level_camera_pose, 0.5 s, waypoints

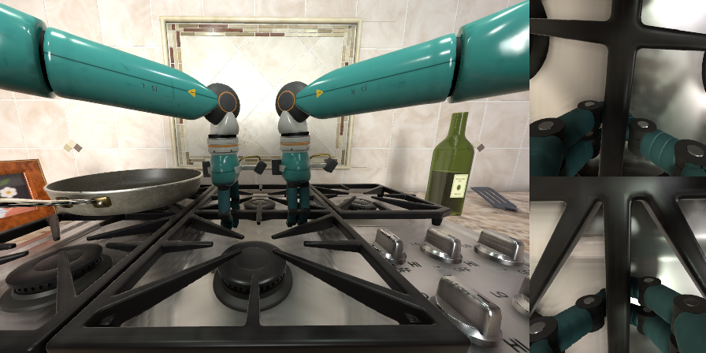R 65 160 358, 4 100 5, 5 5 -100, 0, tips 0 -8 144, 12 5 146, -12 4 145. L -76 164 354, 2 100 5, 5 5 -100, 0, tips 0 5 144, 12 -3 145, -12 -3 145. Base. Head 0 10. Camera 188, 0 18 98, 100 0 0
R516540339504600505505505400000t500500500i500500500m500500500 L481541338502600505505505400000t500500500i500500500m500500500 B500500500 E500500

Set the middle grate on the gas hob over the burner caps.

R516538339504600505505505400015t500487500i500513500m500514500 L481541338502600505505505400010t500513501i500486501m500486501
